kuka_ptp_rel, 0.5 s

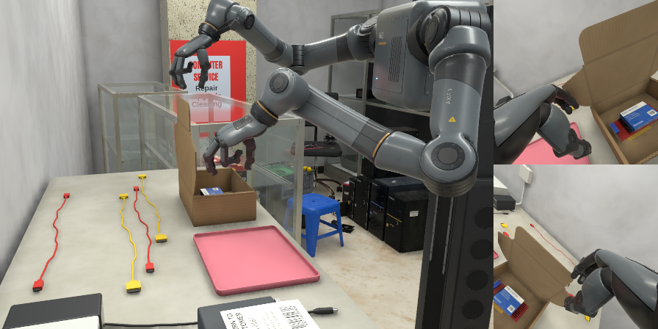R joints 56 50 -38 107 58 -80 34, 635 -114 332, -1 1 -100, 92 39 0, 36, tips 17 21 124, 26 73 125, 6 72 125, -13 40 67. L joints 9 37 -28 127 15 -78 66, 529 149 164, 7 -31 -95, -97 -24 1, 65, tips 17 -6 124, 27 -88 125, 6 -87 125, -13 -40 66. Torso joints 760. Base. Camera 528 1137 419, -3 -97 -25, -100 4 0

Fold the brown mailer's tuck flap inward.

R: PTP_REL {A1 9.74, A2 -14.33, A3 -8.61, A4 -10.25, A5 -9.38, A6 -4.17, A7 13.61}
R: GRIP(35.1)
L: PTP_REL {A1 -2.91, A2 -2.14, A3 17.64, A4 -6.78, A5 24.50, A6 17.96, A7 -7.72}
L: GRIP(65.5)
